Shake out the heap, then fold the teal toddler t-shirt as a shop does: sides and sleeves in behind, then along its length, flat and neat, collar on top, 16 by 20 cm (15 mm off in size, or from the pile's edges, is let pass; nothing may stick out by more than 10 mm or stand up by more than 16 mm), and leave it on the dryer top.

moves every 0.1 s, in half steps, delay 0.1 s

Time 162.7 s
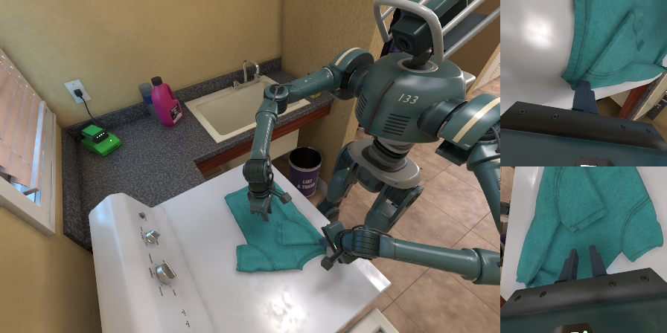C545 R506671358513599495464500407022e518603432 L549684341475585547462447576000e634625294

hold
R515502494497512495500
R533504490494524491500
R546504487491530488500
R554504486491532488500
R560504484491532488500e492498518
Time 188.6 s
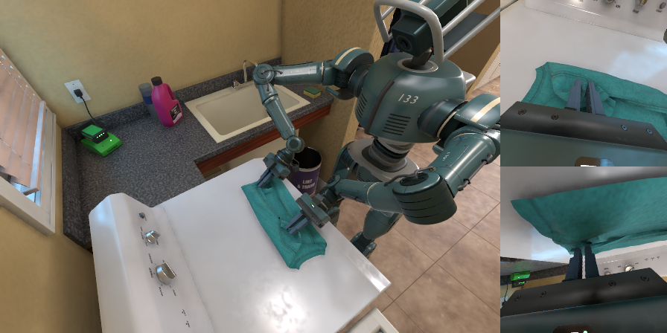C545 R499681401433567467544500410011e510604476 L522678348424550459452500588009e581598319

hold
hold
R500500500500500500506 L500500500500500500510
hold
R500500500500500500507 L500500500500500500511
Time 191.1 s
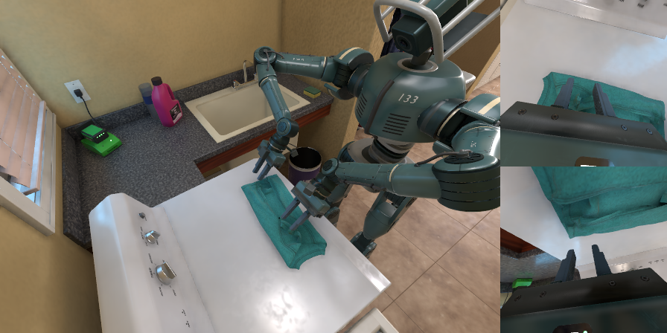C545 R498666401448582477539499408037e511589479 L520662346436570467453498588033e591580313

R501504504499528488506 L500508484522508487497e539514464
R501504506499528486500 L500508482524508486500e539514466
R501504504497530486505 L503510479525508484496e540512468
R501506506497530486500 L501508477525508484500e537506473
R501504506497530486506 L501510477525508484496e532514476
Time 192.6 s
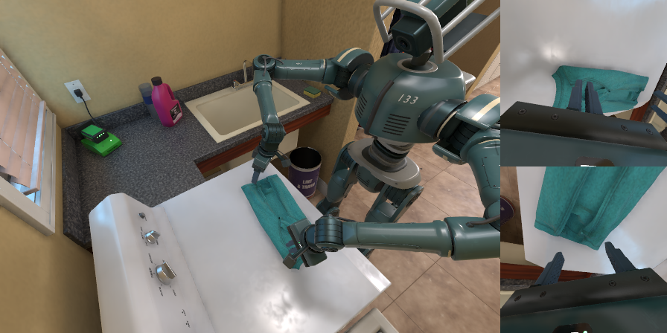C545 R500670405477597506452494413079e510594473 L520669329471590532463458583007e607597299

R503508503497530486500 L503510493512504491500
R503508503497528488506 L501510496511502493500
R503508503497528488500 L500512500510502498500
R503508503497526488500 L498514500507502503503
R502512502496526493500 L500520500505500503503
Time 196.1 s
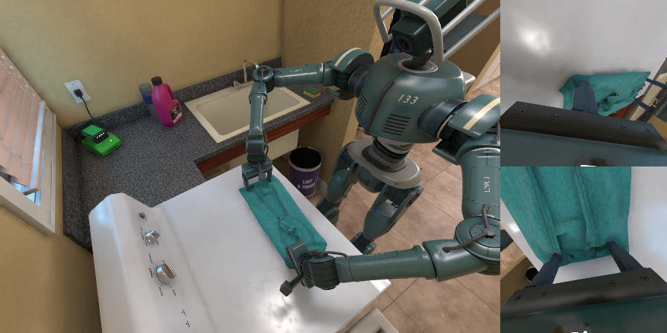C545 R498685404500600500410500457090e509605474 L520684327473583549463444574000e605611300

R485504489500494500500 L504508491502496498500
R485504489500494500500 L504508491501496496500
R485502489500494500500 L502510491
R488504491 L503510493500498498500
R490504494500496502500 L503510493500498498500
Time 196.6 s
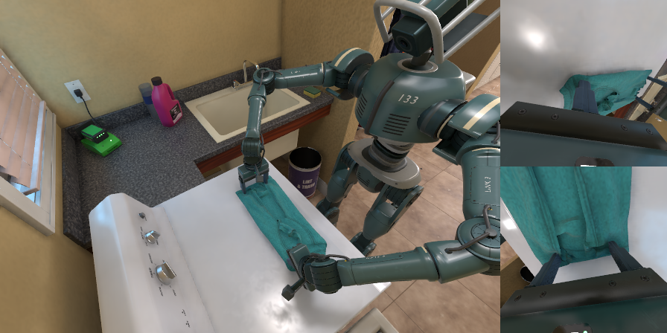C545 R495685402500600500412500452090e509606471 L521684326472583549461444573000e606611300

R495502495 L503510495
hold
L502508498
R498504498
hold
L502508498
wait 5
L502510500
hold
hold
L500512500
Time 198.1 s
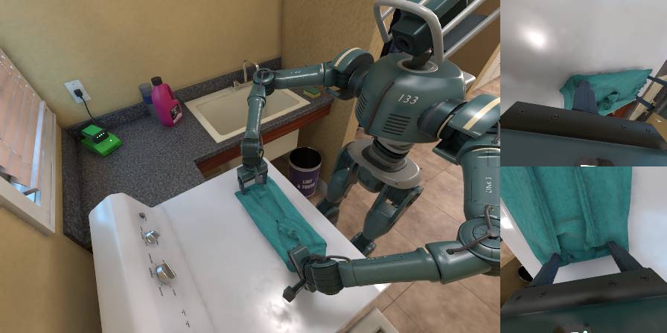C545 R494685401500600500413500451090e509606470 L521684325472583549460444573000e606611299

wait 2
R499490496502492500493
R500476492502484502490
R499466488503480503500
R501462487505478503492 L502510500
R503464487504478501495
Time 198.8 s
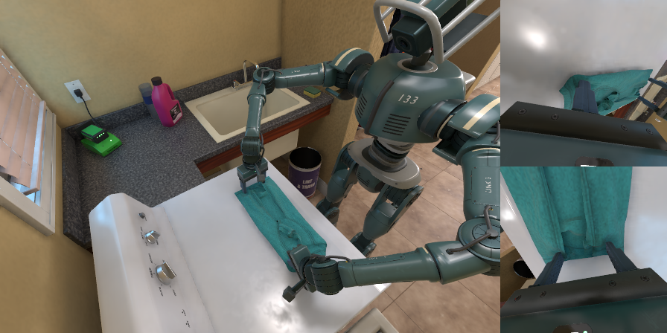C545 R494680400498600502419500441075e509602468 L521684325472583549460444573000e606611300

R503472485502478502500
R502482483503476503500
R503488479501474506493
R505492476501474506500
R506494472501472506491
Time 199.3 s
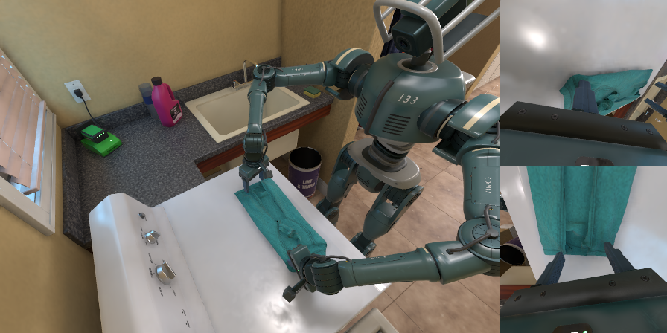C545 R495674395494600503434499425069e509600464 L521684325472583549460444573000e606611300

R507494470499470506500
R508494465499470506497
R510494463499468506500
R509494461499466506496
R511494458499466506500
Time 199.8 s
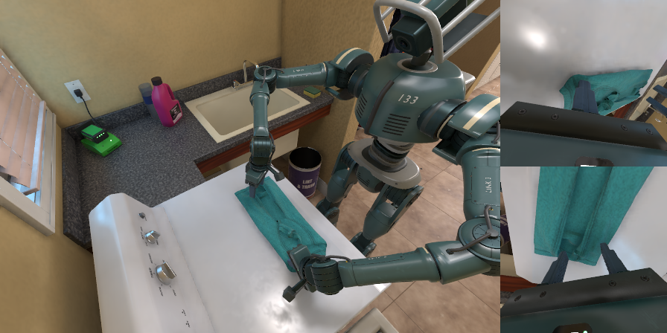C545 R498672386487599501459495409058e510599458 L521684325472583549460444573000e606611300

R511494457499466506497
R512494454502466508500
R512496454502464508496
R512496454500464508500
R514496454499466506497
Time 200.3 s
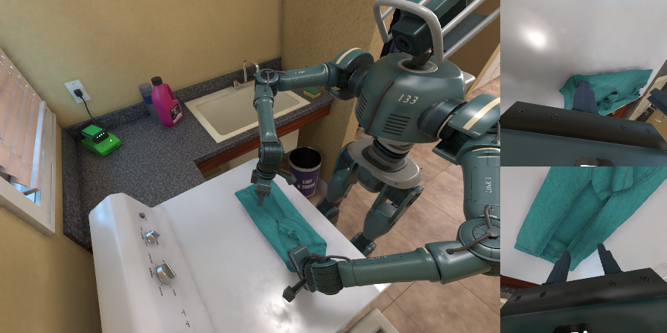C545 R501670375481598496491494401050e512598449 L521684325472583549460444573000e606611300

R514496454499466506500
R514498454499464506496
R514498454499464506500
R514498454499466506497
R514498456500468508500
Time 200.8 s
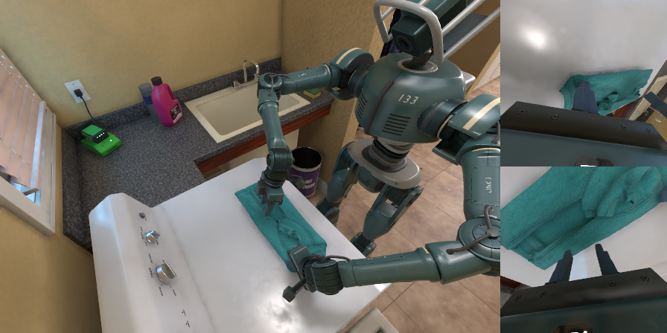C545 R505669362478597489525494403040e514599440 L521684325472583549460444573000e606611300

R513498458500468508496
R511498460499470506500
R512498462499470506497
R512498464501472506500
R511500469501474504496
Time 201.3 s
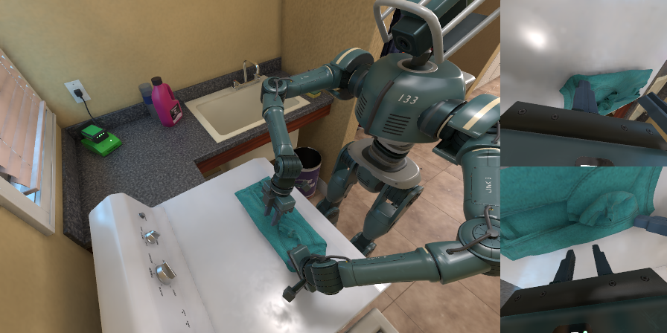C545 R509668351476595482552497415033e517599434 L521684325472583549460444573000e606611300

R510500471499474504500
R509500475499476504497
R507500478501478504500
R506502482501482504500
R507508486498484502500
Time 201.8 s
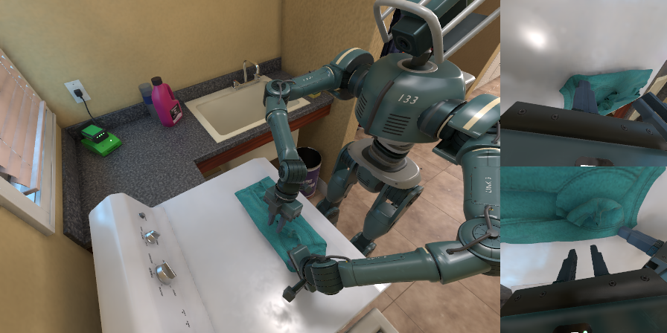C545 R511668344476594477570500428026e519600430 L521684325472583549460444573000e606611300

R506516488498484502500
R504526491498484502500
R504532491498486502500
R505536493498488500500
R505538493498488500500
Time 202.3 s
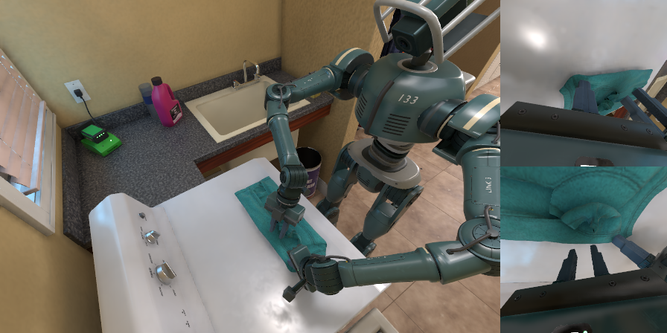C545 R513674342478593472579500439026e519604429 L521684325472583549460444573000e606611300

R503534493498490500500
R503528495498490500500
R502516498
hold
hold
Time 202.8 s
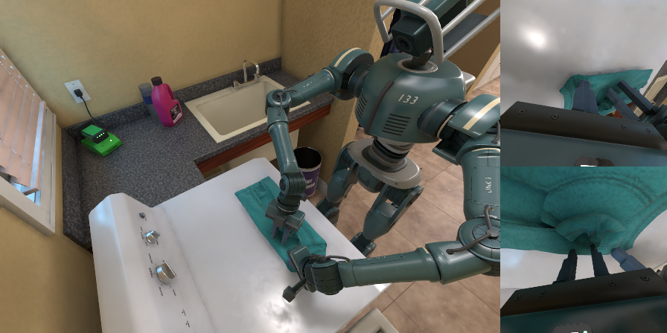C545 R514681341480593469584500445026e520607429 L521684325472583549460444573000e606611300

R500504500
R502508502
R505510503502500500500
R505510505
R508506506504502499500
R510502510505504497500
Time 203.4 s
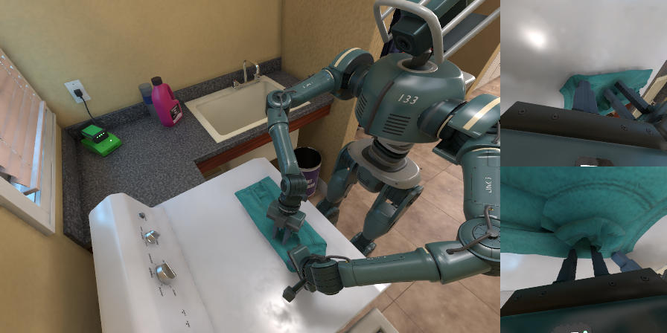C545 R515683342480593470584500445026e520608429 L521684325472583549460444573000e606611300

R515500513507506494500
R518502516509506494500
R519502518509506494500
R520502516509506494500
R520502516505506497500
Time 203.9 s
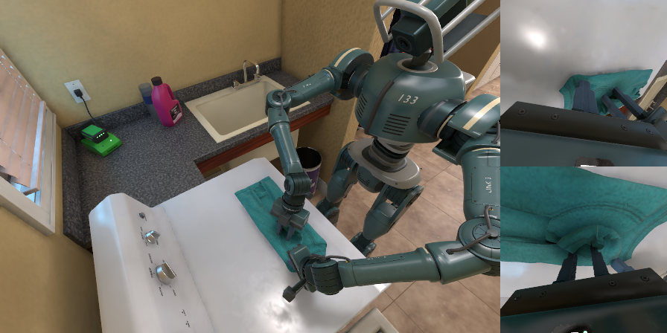C545 R520683346483596478581500441026e520607429 L521684325472583549460444573000e606611300

R522502515502506498500
R522502517500506500500
R525502519500506500500
R527500518500506500500
R529500518e497486505
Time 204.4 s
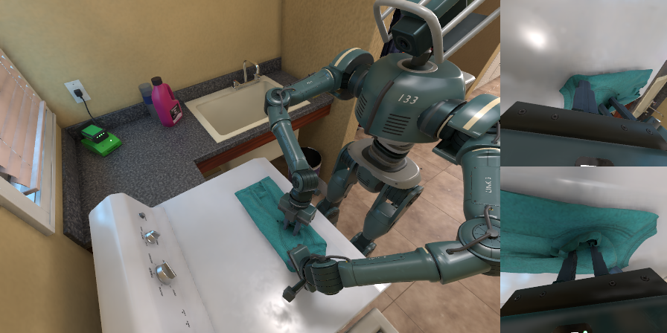C545 R526683351483596480577500436026e518606431 L521684325472583549460444573000e606611300

R529502518500502500500
R529502518500504500500
R529502520 L500512500
R527502518500504500500
R524502517500504500500
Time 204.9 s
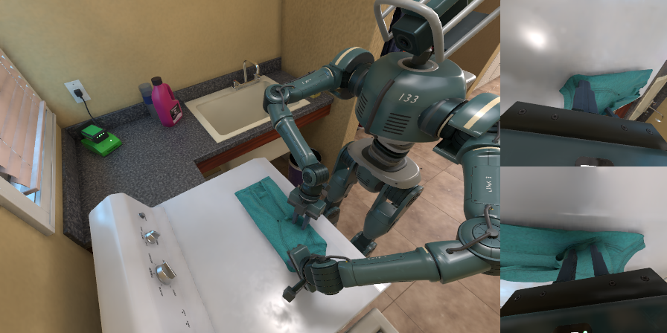C545 R534683356482596480575500434026e518604432 L521684325472583549460444573000e606611300

R522502515502504498500
R518502514502506498500
R513502511500506500500
R509502510500506500500
R504500507500508500500
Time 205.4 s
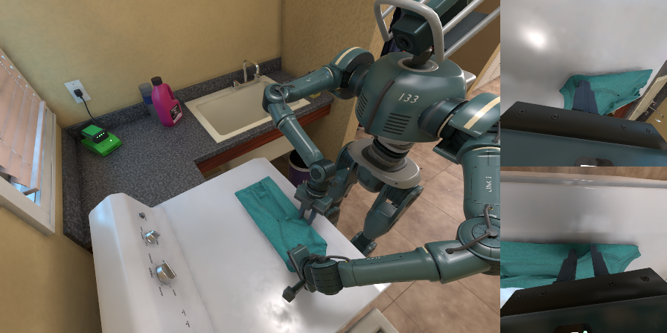C545 R539683360481596481571500430026e517603433 L521684325472583549460444573000e606611300

R495492507500514500500
R492484508500518500500 L502510500
R486474511500524500500
R483464514500530500500
R483458516500532498500 L502512500
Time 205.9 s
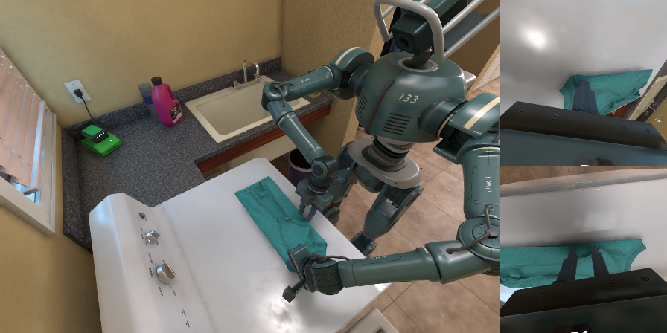C545 R538679363478596484558500419026e516600435 L521684325472583549460444573000e606611300

R483456514500534498500
R482462512502534500500
R486470509502528500500
R493484506500516500500
hold
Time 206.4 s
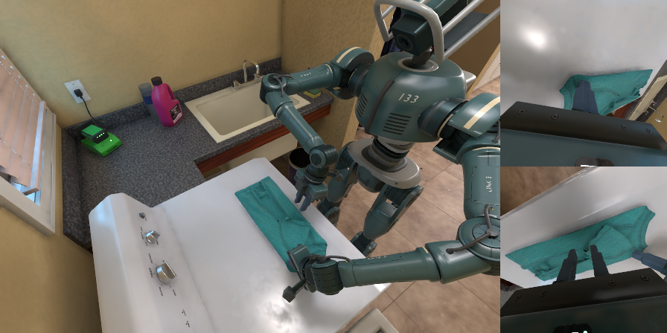C545 R534669367475597491533500406026e516596437 L521684325472583549460444573000e606611300

hold
hold
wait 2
R497502497
hold
hold
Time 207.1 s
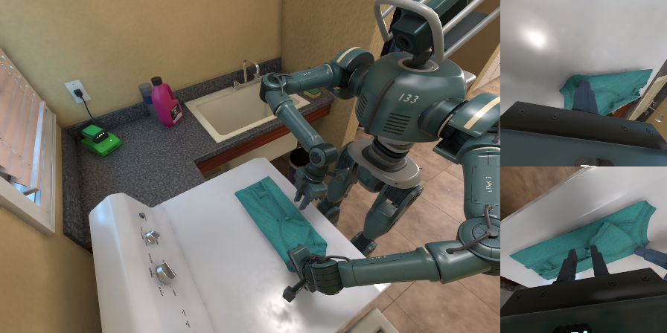C545 R534669367475596491533500406026e516596437 L521684325472583549460444573000e606611300

hold
R497502495499510494503
R493504489497520488505
R488504484496524484500
R488504482496524482503
R485502481496526482500
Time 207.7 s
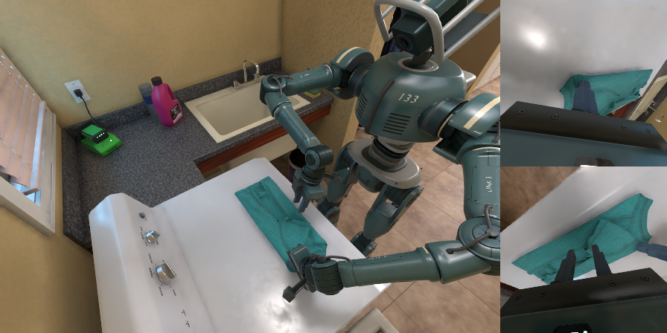C545 R532669364483598492519495402034e515599437 L521684325472583549460444573000e606611300

R485504479498526482503
R484504475496526482500
R484504473496528482503
R484502473496528482500
R482502473496528482503
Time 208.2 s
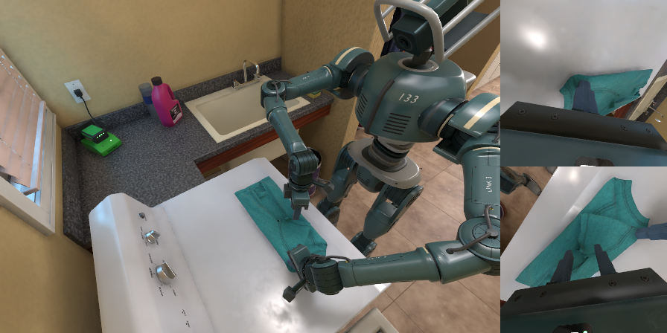C545 R528670358497600491492491401040e516603436 L521684325472583549460444573000e606611300

R482504473496528481500
R481504471496528481503
R483504471496528482500
R484504473496530482503
R482502475496528482500
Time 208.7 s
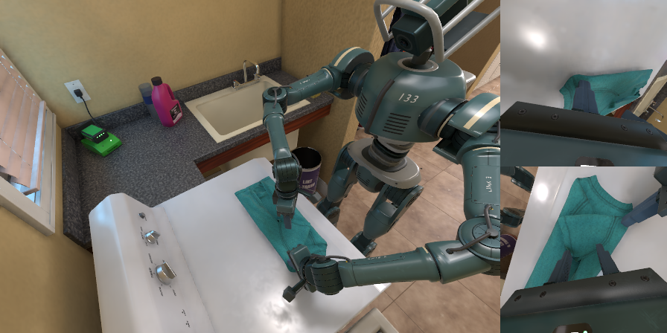C545 R524670351512598486465491407049e518608433 L521684325472583549460444573000e606611300

R484504477496528482503
R486504476496526482500
R489504478494526483503
R490504482494524485500
R492504483497524486503
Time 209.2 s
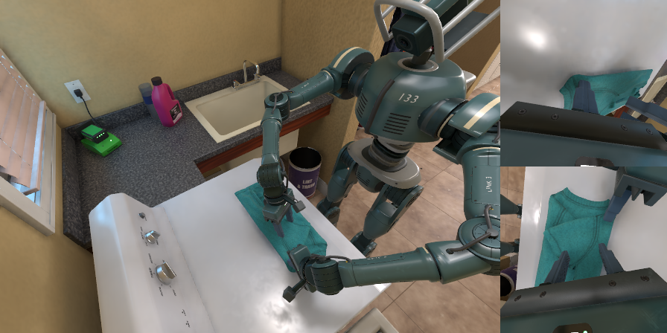C545 R520671345523595477441495419055e519612431 L521684325472583549460444573000e606611300

R495506487497522486500
R498506490497520486500
R496510493496520491500
R499514494497520495500
R499522496498520498500
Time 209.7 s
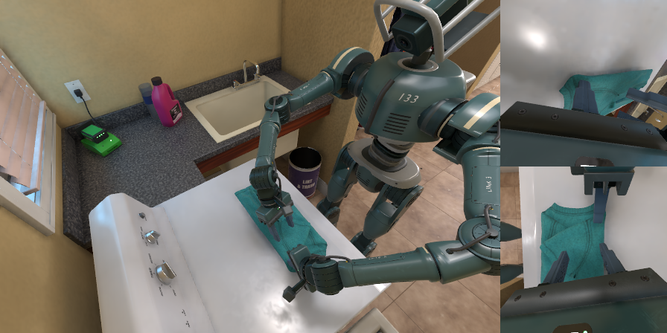C545 R519672342528591469426500433058e519615432 L521684325472583549460444573000e606611300

R499526496498520498500
R499530496498518498500
R499530496498518498500
R500526498498518498500
R498520498498516498500
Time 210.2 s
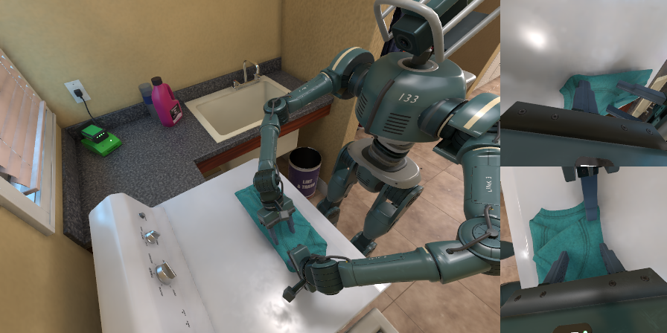C545 R519679341523590463415500447058e519619435 L521684325472583549460444573000e606611300

R498512498498508498500
R500506498
hold
hold
R497504503
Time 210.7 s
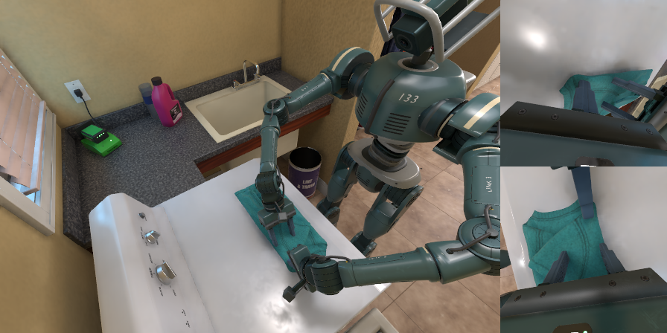C545 R519681341522589460412500452058e519620436 L521684325472583549460444573000e606611300

R494508508
R492508510
R491506512
R489504515
R488504519
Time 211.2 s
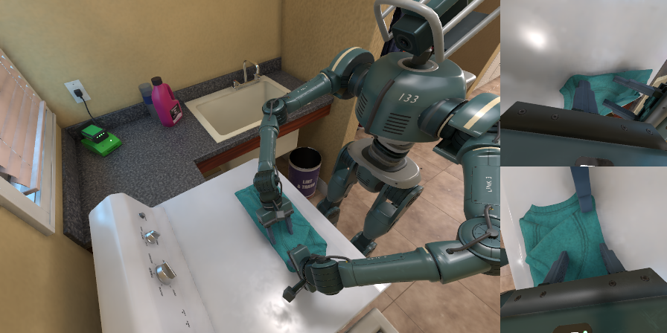C545 R517683344522589460412500452058e517620439 L521684325472583549460444573000e606611300

R485502522
R481502525
R480502529
R479502532
R477502534
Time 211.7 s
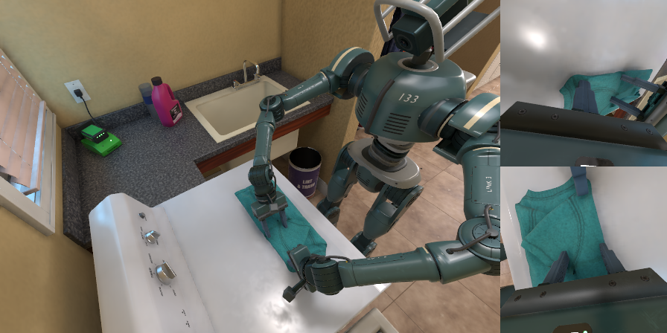C545 R512683352522589460412500452058e515621446 L521684325472583549460444573000e606611300

R477502534
R477502534
R477500536
R477500536
R481502533500502500494
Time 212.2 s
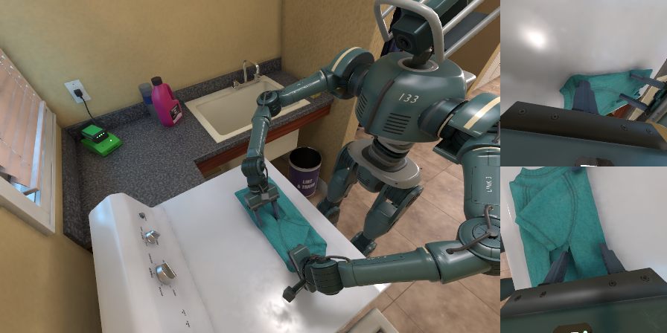C545 R507683362522589460412500452058e513620455 L521684325472583549460444573000e606611300

R482502531
R483502533500500500493e492492528
R483502535
R486502536502500500494
R488500536
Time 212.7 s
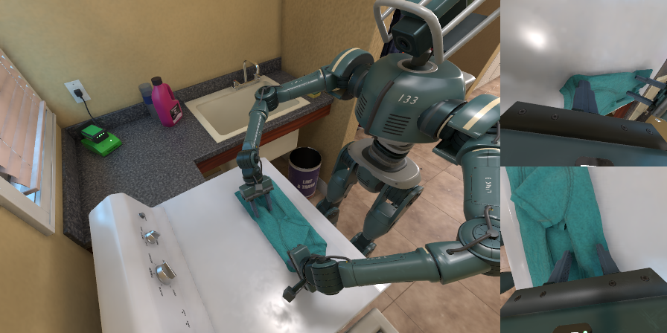C545 R502683371521589460412500452041e511619464 L521684325472583549460444573000e606612299

R490502537500500500494
R490502537
R490502537500500500495
R490500537
R488502538502498500491
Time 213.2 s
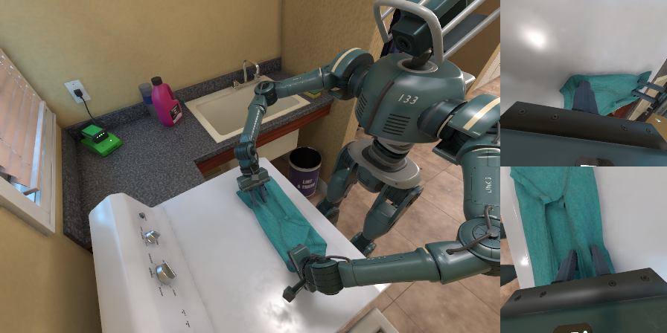C545 R500683382521589460412499452030e511619473 L521684325472583549460444573000e606612300

R486502536
R484502537
R480502539500500498503
R479502542
R477502542
